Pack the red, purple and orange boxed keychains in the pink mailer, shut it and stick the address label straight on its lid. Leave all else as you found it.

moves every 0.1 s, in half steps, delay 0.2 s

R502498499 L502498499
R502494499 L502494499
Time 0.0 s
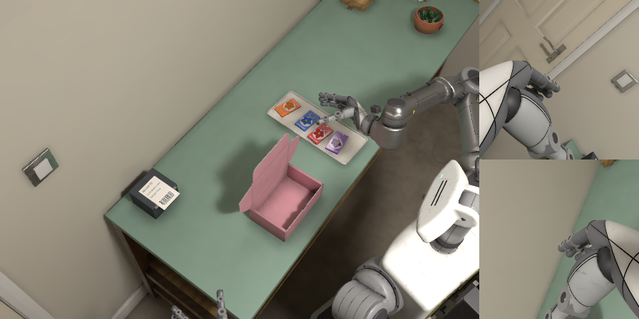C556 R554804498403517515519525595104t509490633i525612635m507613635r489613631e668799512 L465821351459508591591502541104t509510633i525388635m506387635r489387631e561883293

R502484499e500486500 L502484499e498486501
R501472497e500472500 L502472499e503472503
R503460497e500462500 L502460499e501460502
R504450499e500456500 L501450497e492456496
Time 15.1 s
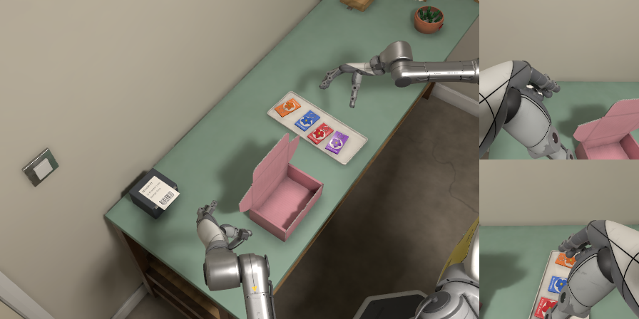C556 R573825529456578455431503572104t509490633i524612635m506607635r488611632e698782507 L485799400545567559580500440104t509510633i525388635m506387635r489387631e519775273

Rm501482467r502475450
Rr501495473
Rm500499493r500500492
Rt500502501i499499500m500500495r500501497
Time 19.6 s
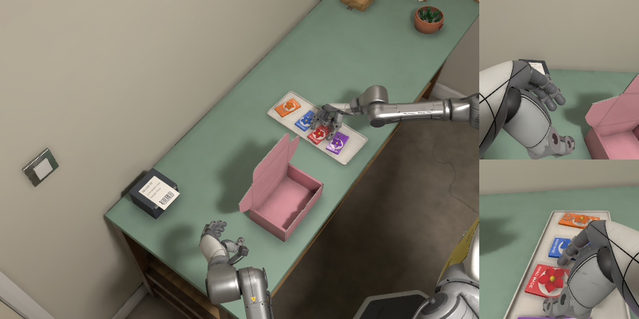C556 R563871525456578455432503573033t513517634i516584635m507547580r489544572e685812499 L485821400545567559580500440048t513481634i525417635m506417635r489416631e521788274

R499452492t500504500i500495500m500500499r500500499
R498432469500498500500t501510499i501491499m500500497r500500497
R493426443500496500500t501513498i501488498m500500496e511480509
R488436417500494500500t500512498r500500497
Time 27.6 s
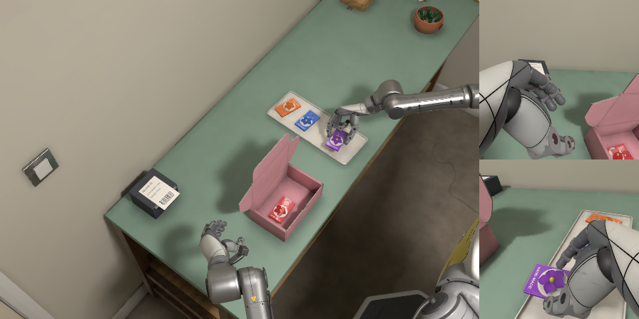C556 R574857508469578446416504555029t513519634i517580635m507547577r489544569e696799503 L485821400545567559580500440048t513481634i525417635m506417635r489416631e521788274

R452468415t501514498i501487498m500500497r500500497
R449472414500502500500t501514498m500500497r500501497
R447476415500502500500t501514498m500500497r500501497
R447482415t501514498m500500497r500501497
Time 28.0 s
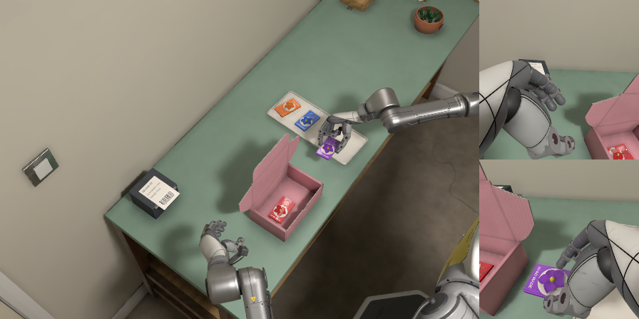C556 R563848490467578447418504557028t513519634i517580635m507547573r489544565e688809500 L485821400545567559580500440048t513481634i525417635m506417635r489416631e521788274

R447486415499502503500t501514498m500500497r500501497
R445492413t501514498m500501497e426546470
R443498416500502500500t501513498r500501498e421544468
R440508419500504500500t500513498m500501499r500501499e419546460
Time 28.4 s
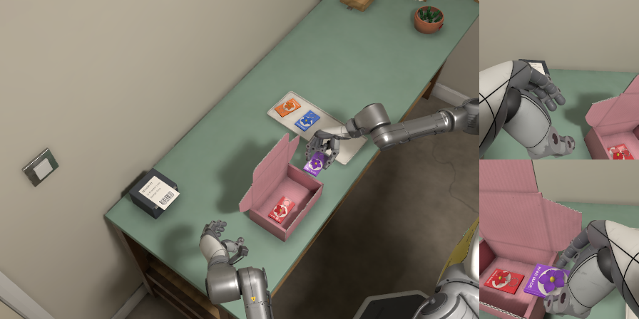C556 R552845474466578447418504558028t513519634i517580635m507547570r489545562e678818496 L485821400545567559580500440048t513481634i525417635m506417635r489416631e521788274

R440518424t500513498
R445526439500502500500t500514498
R450532454t500514498
R457542466501502502500t500514498
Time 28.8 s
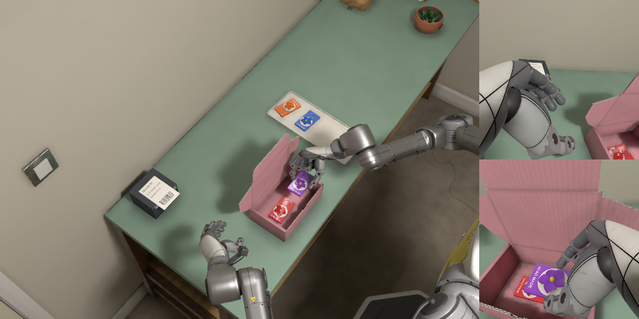C556 R536848454465578448420504559029t513519634i517580635m507548568r489547560e658829486 L485821400545567559580500440048t513481634i525417635m506417635r489416631e521788274

R463550479t500513498
R474554486t500513498
R482554491t500513498
R493546498t500513498
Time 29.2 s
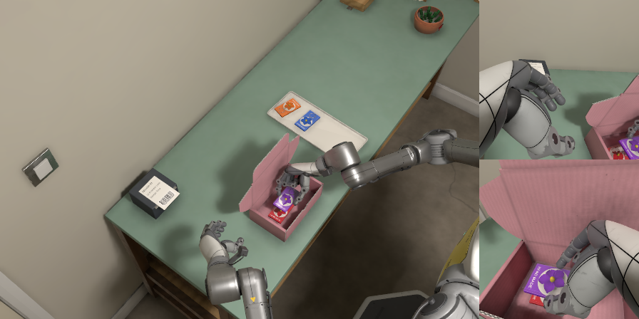C556 R526858448465578448420504560029t513519634i517580636m507548568r489547560e650835477 L485821400545567559580500440048t513481634i525417635m506417635r489416631e521788274

R500536500t500514498e501508489
R504518501t500514498
Rt500513498
R503500501t500513498
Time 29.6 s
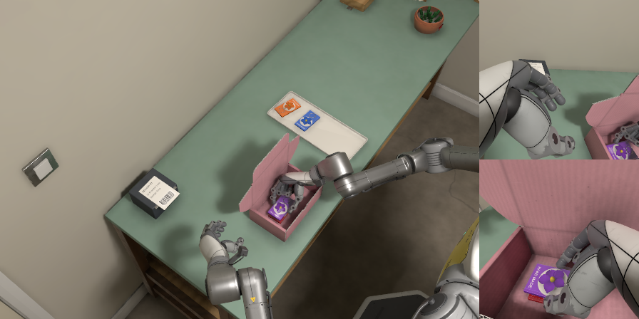C556 R524867447465578448420504560029t513519634i517580636m507548568r489547560e650837475 L485821400545567559580500440048t513481634i525417635m506417635r489416631e521788274

Rt500513498
Rt500510498i501490498
Rt500503500i500497500
R503498501t500499500i500501500
hold
Ri500501500
Rt500499500i500501500
R504494501t500497500i500503500
